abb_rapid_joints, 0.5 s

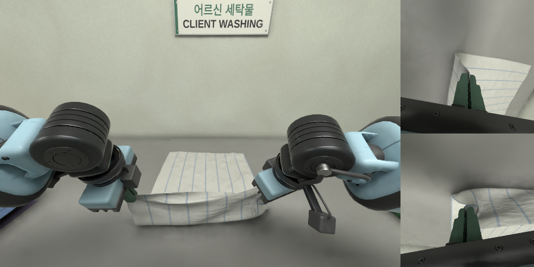R joints 130 43 -78 120 -102 95 -125, 521 -170 116, 39 0 -92, -31 94 -13, 2. L joints 131 42 -76 121 81 -99 -13, 506 163 137, 39 0 -92, 92 0 39, 2. Torso joints 279. Base. Head 0 24. Camera 244 0 414, 91 0 -41, 0 -100 0
T_ROB_R: MoveAbsJ [129.8,43.2,-78.5,119.6,-102.2,95.1,-125.1], vmax, fine, tool0;
T_ROB_R: g_MoveTo 2.5;
T_ROB_L: MoveAbsJ [131.1,41.8,-75.6,120.8,80.7,-98.8,-13.1], vmax, fine, tool0;
T_ROB_L: g_MoveTo 1.9;
Set_torso [279.2];
Set_base [0.0,0.0,0.0];
Set_head [-0.1,24.2];

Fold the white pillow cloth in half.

T_ROB_R: MoveAbsJ [125.6,45.5,-79.8,127.8,-101.4,95.5,-117.3], vmax, fine, tool0;
T_ROB_L: MoveAbsJ [126.9,44.0,-78.1,129.9,81.7,-98.1,-5.9], vmax, fine, tool0;
T_ROB_L: g_MoveTo 0.0;
Set_torso [278.1];
Set_base [-0.1,0.0,0.0];
